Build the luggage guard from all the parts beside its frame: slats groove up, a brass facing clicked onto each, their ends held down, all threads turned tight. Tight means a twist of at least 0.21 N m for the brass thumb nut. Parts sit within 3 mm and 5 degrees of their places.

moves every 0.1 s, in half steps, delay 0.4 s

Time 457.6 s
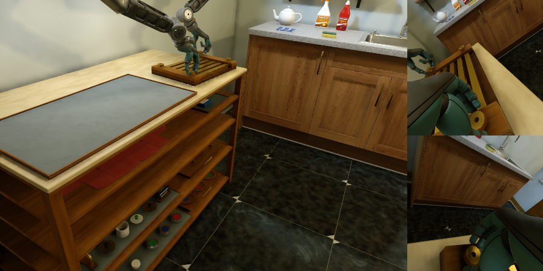C530 R500597671500600500593500538038t515520624i524573625m506573625r490541566e530495706 L487597578500600499456500410038t515480624i524426625m506427625r490460566e412505509

hold
hold
Rt500502500i500498500m500498500 Lt500498500i500502500m500502500
Rt500504500i500495500m500495500 Lt500495500i500505500m500505500
Rt500504500 Lt500495500
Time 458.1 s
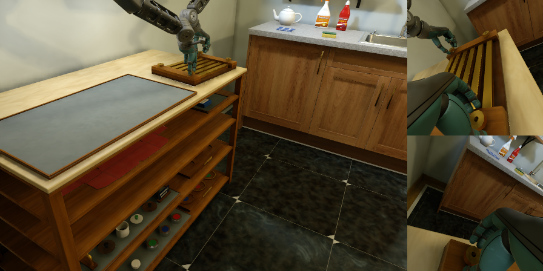C530 R500598671500600500578500562038t515520624i524573625m506573625r490541566e525494705 L487597578500600499484499401038t515480624i524426625m506427625r490460566e424503501

Rt500504500i500495500m500495500 Lt500495500i500505500m500505500
Rt500504500i500495500m500495500 Lt500496500i500505500m500505500
Ri500495500m500495500 Lt500501500i500505500m500505500
Rt500499500i500495500m500495500 Lt500501500i500505500m500505500
Rt500503499i499499499m500499499 Li500505500m501500500
Rt501510498i499497499m500497498r500500498 Lt501493499i500501499m500501499
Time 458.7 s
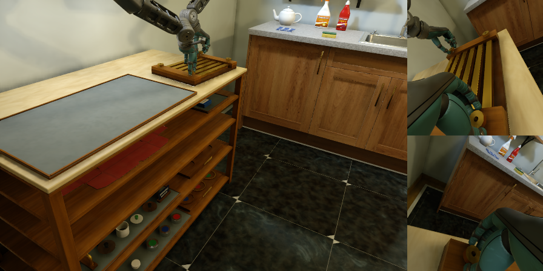C530 R500598671500600500578500562029t515525624i524568625m506568625r490541566e525494705 L487597578500600499484499401028t515475624i524432625m506432625r490460566e425503501

Rt501516496i499495498m500496497r500500497 Lt501487497i499502498m500503498r500500497
Rm500494498r500500497 Lt501486497i499504498m500505498
R500500500500526500500i499493498m499493498r500500497 L502500500502526500500t501490498r500500497
R500498502500564502500r500500497 L502500502502562500500r500500497
R500498502498586502500r500500497 L502500500502586500500t501489498i499506499m500506498r500500497
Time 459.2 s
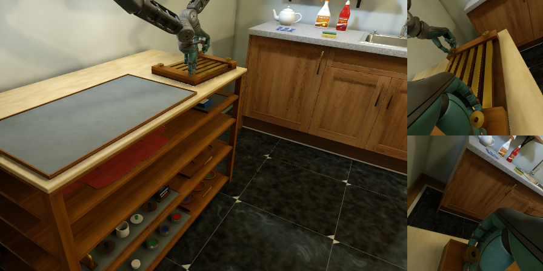C530 R500598671500600500578500562024t515526624i524565625m506565625r490541565e525494705 L487597578500600499484499401024t515476625i524436626m506435625r490460566e425503501

R500498500498584500500r500501497e535510503 L502500500502586498500t501488497r500500497
R500498500498578500500 L500500498500580498500t501486496r500499497e416518582
R502498500500576500500t502513497r500501497 L500500498500576498500t501485496i499506498m499506498e437516575
R502500500500578502500 L502500498500578500500i499507498r500499498e455518572
R500498500500580502500 L502500500500580500500r500499498e462520579
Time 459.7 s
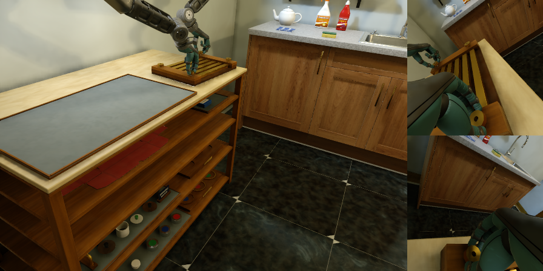C530 R500598671500600500595500530022t514528624i524564625m506565625r490541560e530496705 L487598578499600500450500413022t515474624i524436625m507436625r490460561e413505508

R502498500498584502500 L502500500500586498500t500487497
R500500500498594502500 L502500500498596498500e464530623
R500498500498604502500 L502500500498608500500r500499499
R502498500498612502500 L502500500500616500500
R502500500498616502500e594488491 L502500500500618498500
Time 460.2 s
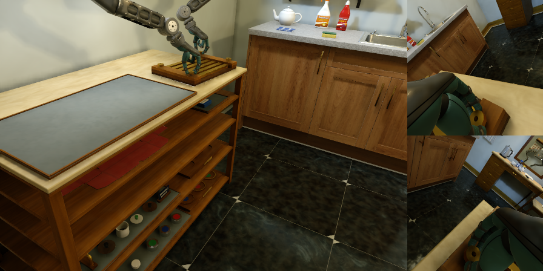C530 R500598671500600501592500461022t515527624i524564625m506565625r490542556e540498706 L487597578499600501406500466022t515473624i523436625m506436625r490458557e397509527

R502500500500616502500 L502500500500618500500
R502498500500616502500 L502500500500618500500
R502500500500616502500 L502500500500620502500
R502500500498606502500e578476480 L502500502498608502500
R502498500498566502500 L502500502498566502500
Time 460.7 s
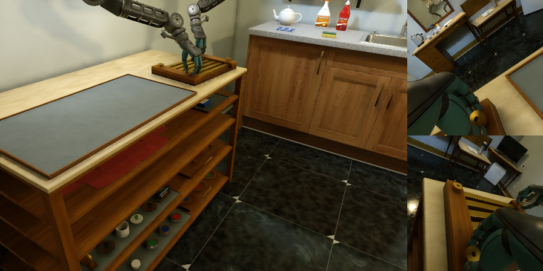C530 R500598671501600500522500403022t515527624i524564625m506564625r490542556e561498705 L487597578501600502418500557022t515473624i523436625m506437625r490457556e393517561

R502498500500524502500 L500500502500524500500
L500500500500504500500
hold
hold
R500500500500498500500t502509498i499495499m500494498r500501500 L502500500500498500500t499490498i500505499m500504499
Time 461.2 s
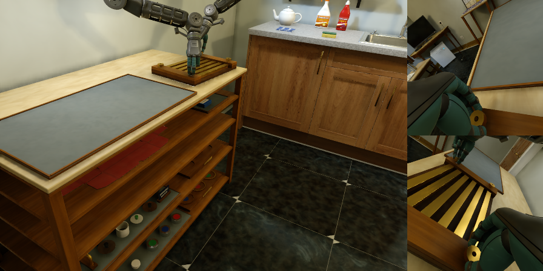C530 R500597670501600499437500423022t514528624i524564625m506565626r490542556e580493700 L488597578501600501495499600022t516473624i523436625m506437625r490457556e407521590

R500500500500492500500t500503500i500499500m500498500r500501500 L502500500500492500500t500497500i500501500m500501500
R500498500500474500500t500499500i500501500m500501500r500499500 L502500500500474500500t500501500i500499500m500499500
R502500500500452500500t500497500i500503500m500504500r500499500 L502500500500452500500t500503500i499497500m500497500
R500500498500426498500t500495500i500505500m500506500 L500500500500424500500t500505500i500494500m500494500
R498500498502404498500t500493500i500507500m500507500r500499505 L500500500500404500500t500507500i500492500m500492500r500502505
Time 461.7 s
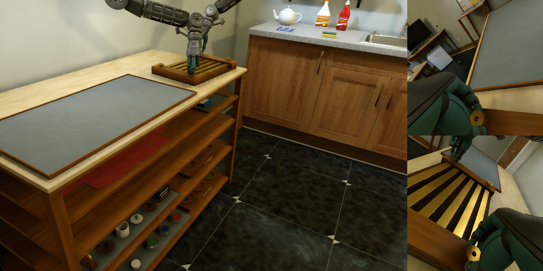C530 R500597670501600500437500423022t515528624i524565625m506565626r490543556e581493700 L488597578501600501496500600022t515473625i524436626m506436625r490457556e408522590

R496500499500392500500t500496500e410516522 L498500498500394500500t500504500r500501505
R500500498500390498500m500502499r500499506 L500500498500390498500t500501500i500497500r500501506
R500500500502390498500r500499505 L500500500500390498500m501499500r500501505
R500500498502390498500r500500504 L498500500500390500500r500501505
R500500500502392498500e412502506 L500500500500392500500
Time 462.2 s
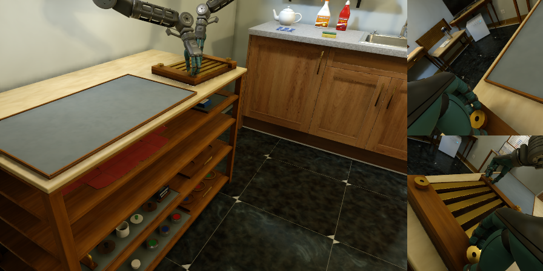C530 R500597670500600500491500400036t515521624i524571625m506573626r490541559e571496703 L488597578500600501440499580037t515480625i524428626m506429625r490459558e398520576

R500500502502396498500r500500501 L502500500502396500500
R498500502502404498500m501500500r500500501 L502500500502404500500
R500502500502412498500 L502500498502414500500
R500502500502416500500e445492500 L502500500500418500500e550478407
R502500500502418500500 L500500500500418500500e551480423
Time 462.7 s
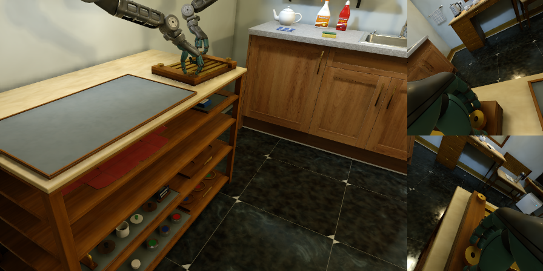C530 R500597671500600500577500436038t515520624i524573625m506574625r490540565e549498706 L487598578500600500400500496038t515480625i524427626m507427625r490460566e392513543

R500498502502420500500 L501498504502418502500e558484432
R500500500502418498500 L502498500502416502500
R500502500502414498500 L502498502502412502500e601482423
R500500500502420500500 L500500500500418502500
R500500500502450500500 L500500502502448502500
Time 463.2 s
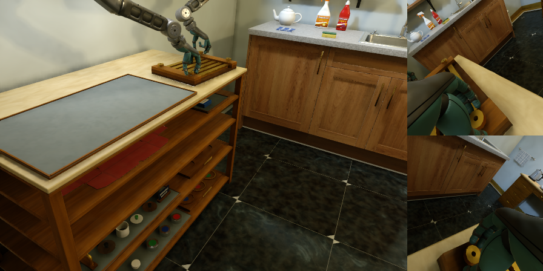C530 R500598671499600500600501509038t515520624i524573625m507574625r490540566e534497706 L487598578500600499431500428038t515480625i524427626m507427625r490460566e404507517

L500500502
R498500500500498500500 L498500502500496502500
hold
hold
hold
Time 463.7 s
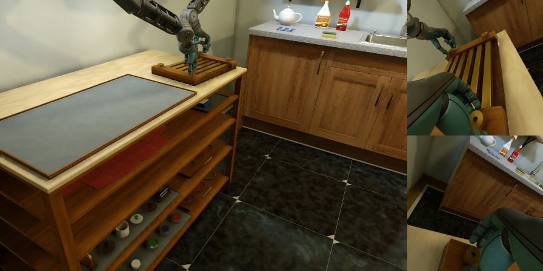C530 R500598671500600500577500564038t515520624i524573625m507574625r490540566e525493705 L487598578500600500484500401038t515480625i524427626m507427625r490460566e424503501

Rt500501500i500499500m500499500 Lt500497500i500502500m500501500
Rt500505500i500495500m500496500 Lt500493500i500506500m500505500
Rm500496500 Lm500505500
Rt500505500i500495500m500496500 Lt500494500i500506500m500505500
Rt500504500i500495500m500496500 Lt500499500i500506500m500505500
Rt500504500i500495500m500496500 L500500500i500506500m500505500
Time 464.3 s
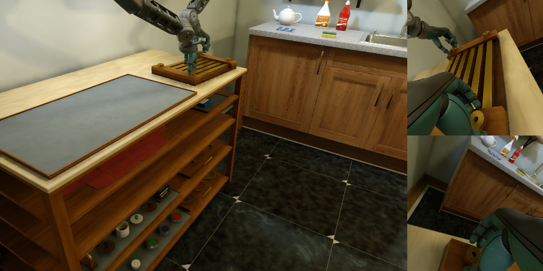C530 R500598671500600500577500564038t515521624i524573625m507573625r490540566e525493705 L487598578500600500485500401037t515480625i524427626m507427625r490460566e425503501

Rt500499500i500497500m500496500 Lt500497499i500502499m500501499
Ri499500500m500495500 Lt501490498i499503499m500502499r500500499
Rt501505499i499497499m500499500 Lt501485496i499505498m499504498r500500497
Rt501512498i499495499m499498499r500500498 Lt501483496i499507498m499507498
Rt501513497i499494498m499497498r500500497 Lr500500497
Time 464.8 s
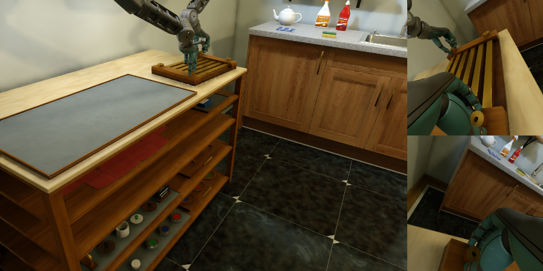C530 R500598671500600500577500564025t515526625i524566626m507567625r490540566e525493705 L487598578500600500485500401025t515475625i524436626m507434626r490460566e425503501

R500500498500522500500t501511497r500500497 L500500500500522500500i499507498m500507497r500500497
R500500498500556500500i499493498m500495498r500500497 L500500500500556500500
R500500500500578500500t501511497i499492498r500500497 L498500500500578498500r500500497
R500500500498582500500r500500497 L500500500502582498500
R502500500498578502500 L500500500500580498500r500499497
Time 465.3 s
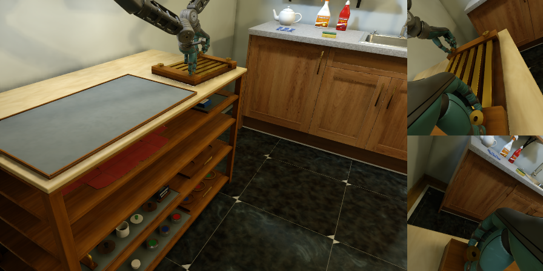C530 R500598671500600500577500564023t515528624i524565626m506566625r490541564e525493705 L487598578500600500485500401022t515472625i524436625m506434625r490460563e425503501

R502498498500576502500r500501497 L500500500500578498500e429518580
R502498498500576500500 L500500500500578498500e448516571
R500500498498580500500t502510498m500497499r500501498 L500500500500580498500t498485496r500499499e461518573
R500500500498582502500t501511497m500497499r500501498 L502500500500584500500
R502500500498592502500e561500503 L502500500500594500500
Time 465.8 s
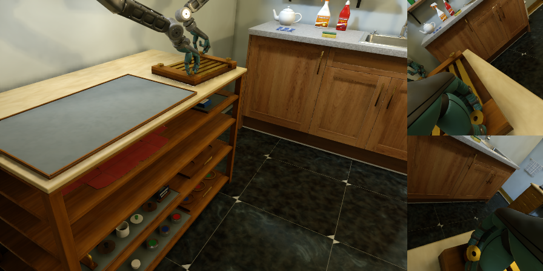C530 R500598671500600500600500508022t514528624i524565625m506565625r490541560e533497705 L487598578500600500431500428021t516472625i524436625m506435625r490459558e405506515

R502498500498602502500r500501499 L502500500500606498500r500499499
R500498500498610502500 L502500500500614498500e492536643
R500500498500614502500 L502500500500618498500
R502500500500616502500e595486487 L504500499500620500500
R502500500498616502500t503512497 L504500499500620500500
